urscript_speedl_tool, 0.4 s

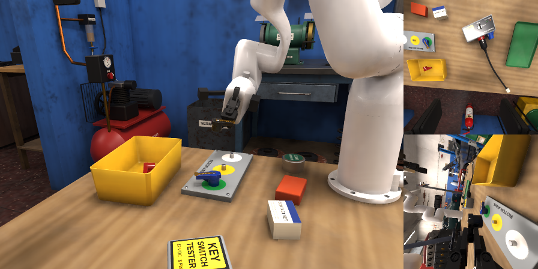R 59 181 648, -32 21 -92, -13 96 26, 9. L -162 -49 302, 0 100 0, -26 0 -97, 89. Camera 290, -1 33 95, 100 3 0

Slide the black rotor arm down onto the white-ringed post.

speedl(in_tool([-0.078, 0.097, -0.026, 0.23, 0.10, 0.45]), a=5) # right
rq_move(255) # right
speedl(in_tool([0.000, 0.000, 0.000, 0.00, 0.00, 0.00]), a=5) # left
rq_move(0) # left
